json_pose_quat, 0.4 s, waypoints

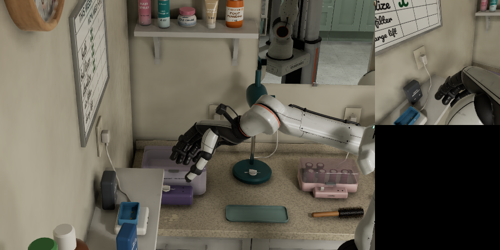R 449 363 207, 22 60 -77, 91 -40 -6, 91, tips 22 13 177, 30 125 179, 6 125 178, -18 127 173, -39 129 154. Camera -531 1284 1099, 63 -60 -49, -69 -73 1
{"arm": {"position": [0.449, 0.363, 0.207], "rotation": [0.207, -0.793, -0.506, -0.268], "gripper": 0.091, "thumb": [0.022, 0.013, 0.177], "index": [0.030, 0.125, 0.179], "middle": [0.006, 0.125, 0.178], "ring": [-0.018, 0.127, 0.173], "little": [-0.039, 0.129, 0.154]}}

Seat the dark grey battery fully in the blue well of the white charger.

{"arm": {"position": [0.585, 0.409, 0.179], "rotation": [0.133, -0.867, -0.403, -0.262], "gripper": 0.099, "thumb": [0.022, 0.006, 0.176], "index": [0.030, 0.126, 0.178], "middle": [0.006, 0.126, 0.178], "little": [-0.039, 0.130, 0.154]}}
